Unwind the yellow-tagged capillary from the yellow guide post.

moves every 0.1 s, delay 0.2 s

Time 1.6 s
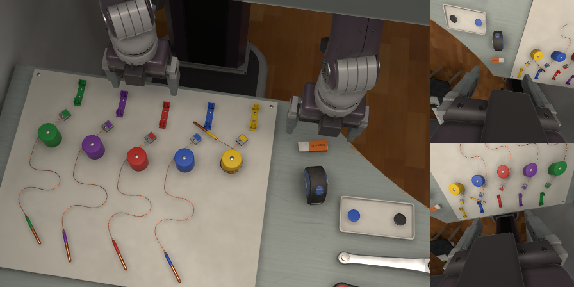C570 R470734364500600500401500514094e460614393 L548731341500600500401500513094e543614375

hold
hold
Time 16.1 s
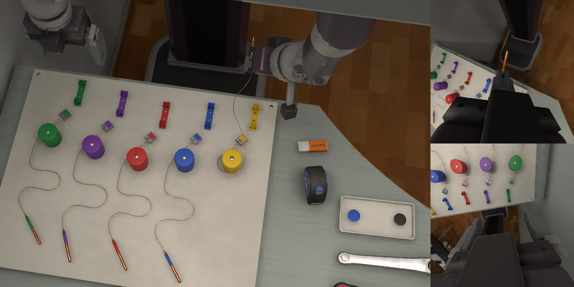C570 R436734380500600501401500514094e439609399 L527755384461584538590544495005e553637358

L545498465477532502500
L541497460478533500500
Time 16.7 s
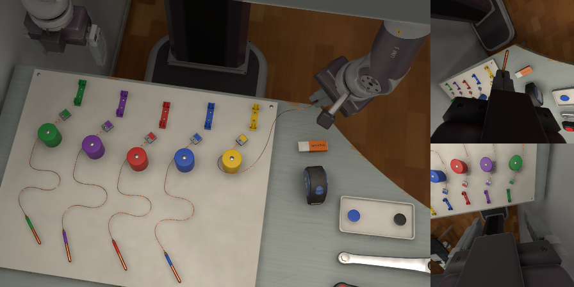C570 R436734380500600501401500514094e439609399 L556754360477596516553526420005e563631364

L508495441483534496500
L500494440484533496500
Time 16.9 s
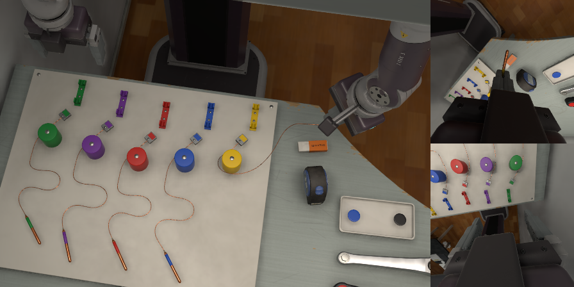C570 R436734380500600500401500514094e439609399 L561753348483598508531513406005e561631363

L492494440484532495500
L485494440484531495500
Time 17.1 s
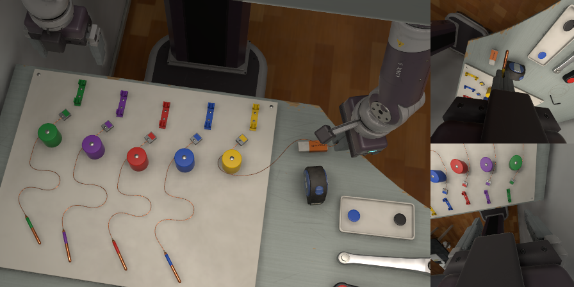C570 R436734380500600500401500514094e439609399 L562752335487599501506501400005e559632361

L476494443485530495500
L468494445486529495500
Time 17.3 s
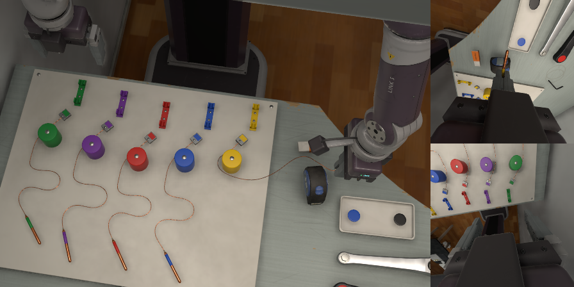C570 R436734380500600500401500514094e439609399 L560751322491599492481491402005e554634359

L460494449487528496500
L453494453488527496500
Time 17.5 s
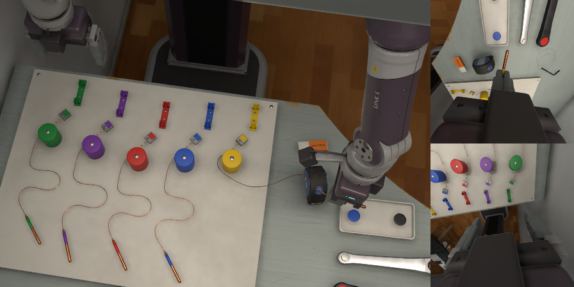C570 R436734380500600500401500514094e439609399 L554750309492598484459482411005e549637356

L447495460489525497500
L442495467490524498500
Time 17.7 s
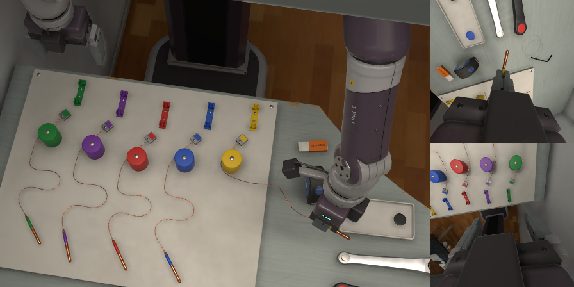C570 R436734380500600500401500514094e439609399 L545749298491597478440477423005e543640354

L438495475491522498500
L435497484493520499500
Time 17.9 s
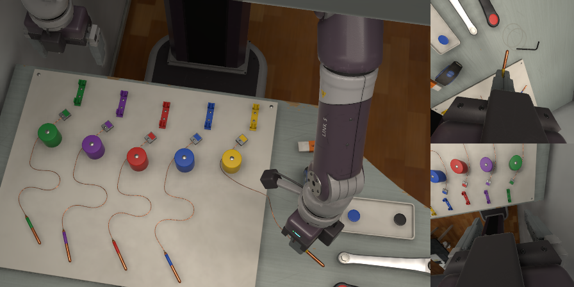C570 R436734380500600500401500514094e439609399 L533749290489596473426474437005e536643352

L433502496497520500500
L436510505500519501500
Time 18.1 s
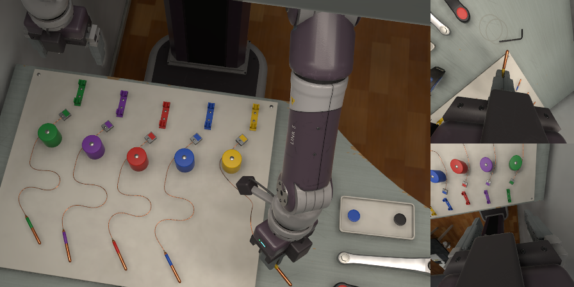C570 R436734380500600500401500514094e439609399 L520748284487594469417472452005e529645352

L447527509502515501500
L463542510503511501500
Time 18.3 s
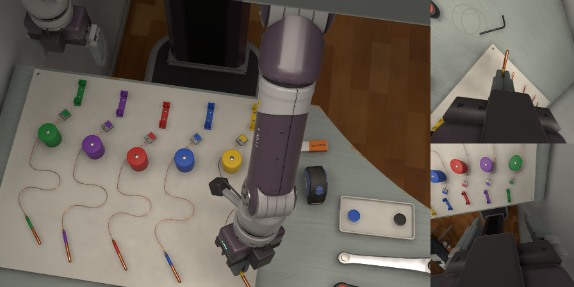C570 R436734380500600500401500514094e439609399 L505749284482594471410472465005e522649351

L485547507503506501500
L504543503503501501500
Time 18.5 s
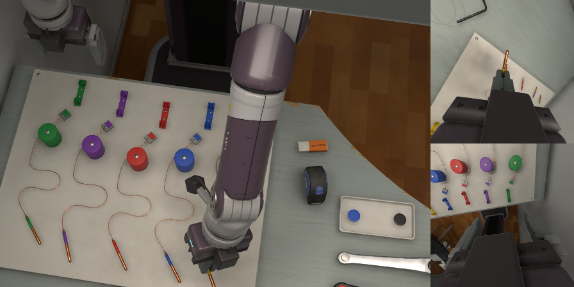C570 R436734380500600500401500514094e439609399 L495757286480595475407473474005e517659350

L510534501502499501500
L509523500500498500500
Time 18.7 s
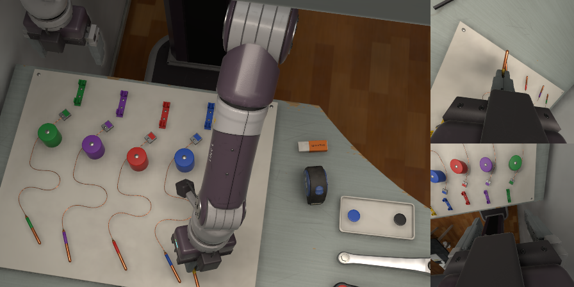C570 R436734380500600500401500514094e439609399 L493767287479595478406474477005e518668349

L505516502
L502511502
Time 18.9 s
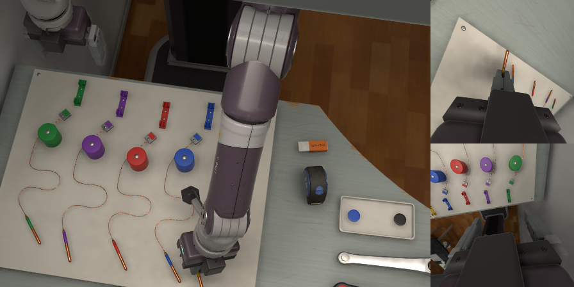C570 R436734380500600500401500514094e439609399 L495774286478595479407474476005e519674349

L501506501
hold
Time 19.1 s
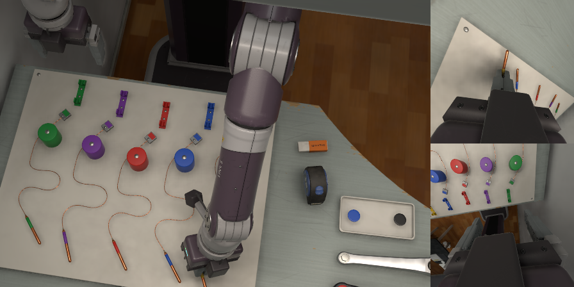C570 R436734380500600500401500514094e439609399 L496777286479595479407474475005e519676349

hold
hold
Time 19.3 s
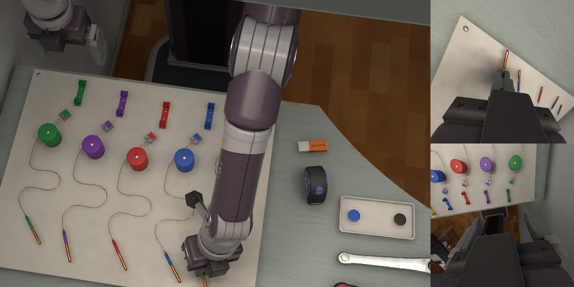C570 R436734380500600500401500514094e439609399 L496778286479595479407474475005e519677349

hold
hold
L500498501
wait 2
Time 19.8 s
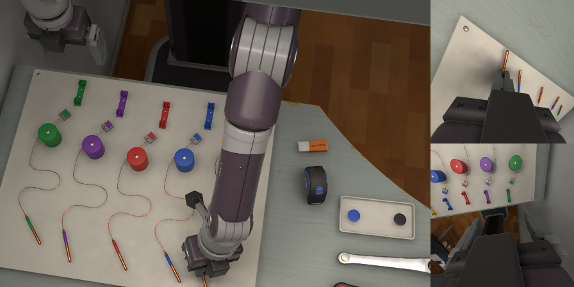C570 R436734380500600501401500514094e439609399 L496778286479595479407474475005e519677349

hold
L500499502500500500516
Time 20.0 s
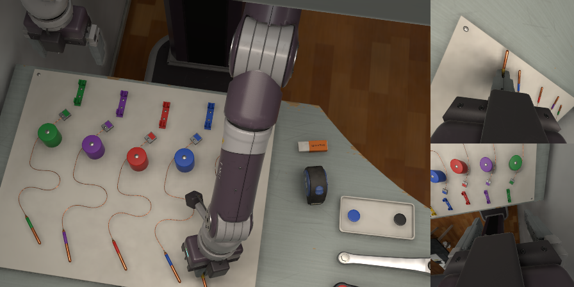C570 R436734380500600501401500514094e439609399 L496778286479595479407474475005e519677349

hold
hold
hold
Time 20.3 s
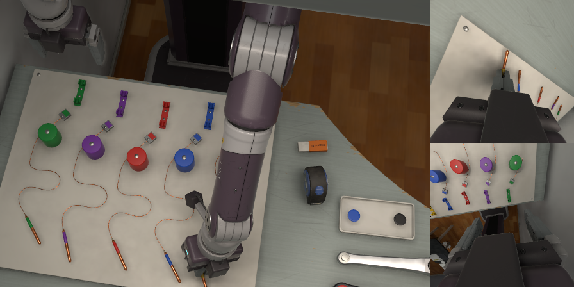C570 R436734380500600501401500514094e439609399 L496778286479595479407474475021e519676349

L501494502
L503486503
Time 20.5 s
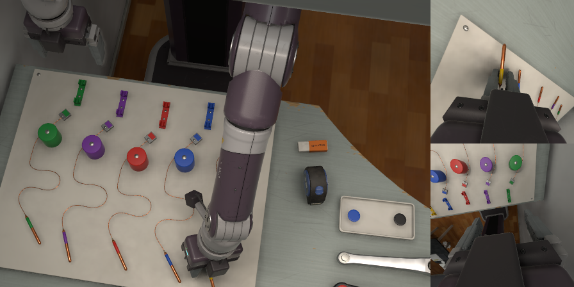C570 R436734380500600501401500514094e439609399 L496778286479595479407474475021e519677349

L504476505
L505468508
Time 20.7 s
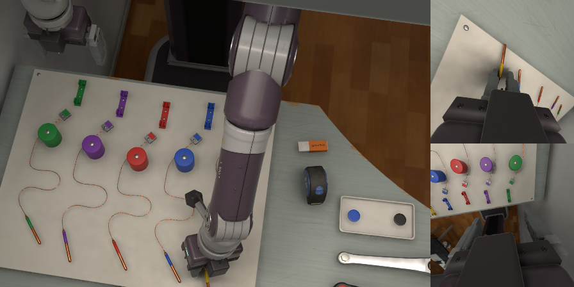C570 R436734380500600501401500514094e439609399 L496777287479595479407474475021e519673349

L505463510500497500500
L505463512500491500500
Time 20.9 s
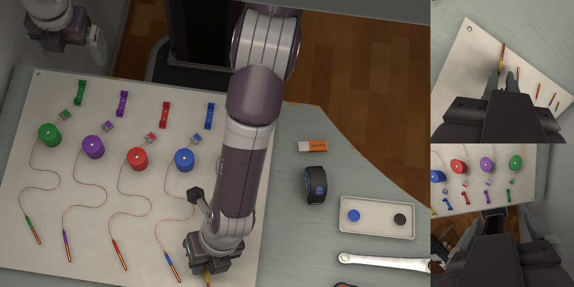C570 R436734380500600501401500514094e439609399 L497771288479595478407474475021e519665349

L505464516501488500500
L505468521501488500500
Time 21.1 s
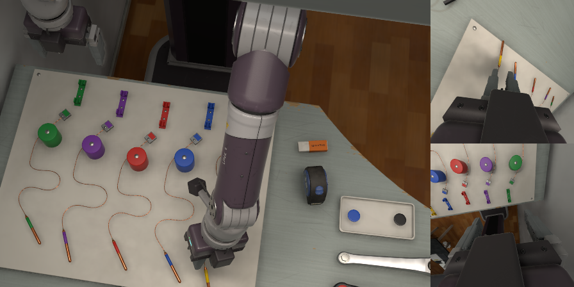C570 R436734380500600501401500514094e439609399 L498763290480595477408473471021e520655351

L506473526501488500500
L508478531501488500500
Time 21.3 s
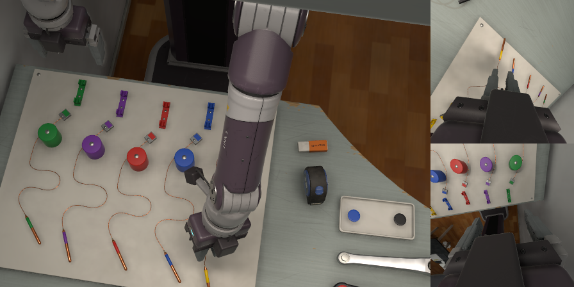C570 R436734380500600501401500514094e439609399 L499755294482595475411473463021e519646354

L510484536501489500500
L511489539501490500500
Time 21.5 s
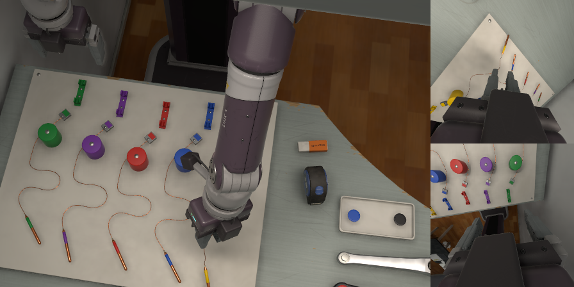C570 R436734380500600501401500514094e439609399 L500750300484595474415473455021e519638357

L509494531500493500500
L505497516
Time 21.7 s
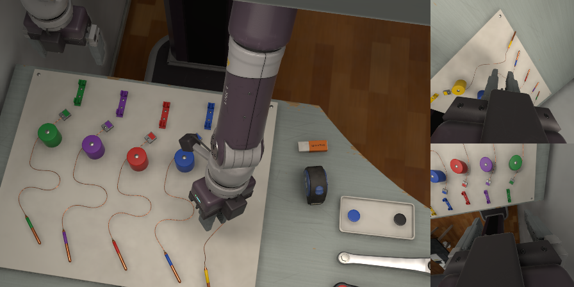C570 R436734380500600501401500514094e439609399 L502747308486595473419473448021e520632361

hold
L501501501501500499500
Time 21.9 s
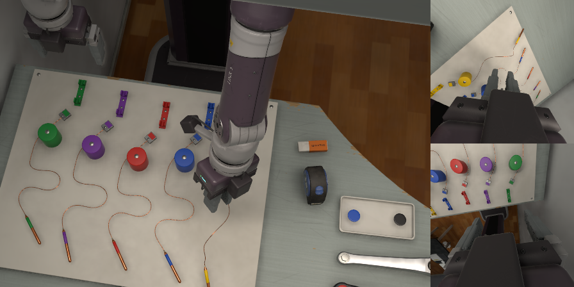C570 R436734380500600501401500514094e439609399 L504745313487595471421472445021e520631364

hold
hold
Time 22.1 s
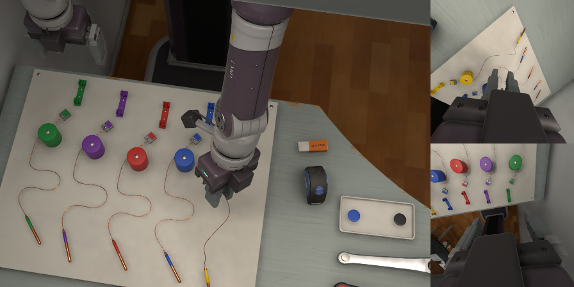C570 R436734380500600501401500514094e439609399 L504745313487595472421473445021e520631363

hold
hold
